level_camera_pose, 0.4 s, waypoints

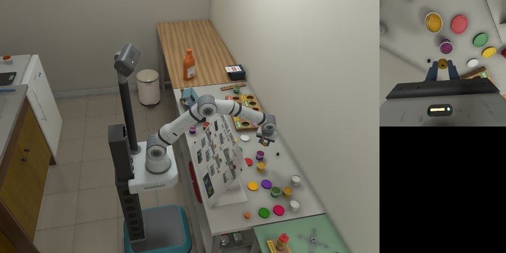R 479 1294 1276, 12 97 22, -88 1 47, 25. Base. Camera 1462, 1 67 74, 100 -1 0
R620823569512597522412501547025 B500500500

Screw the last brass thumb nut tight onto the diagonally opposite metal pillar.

R601811592499597525400501492021
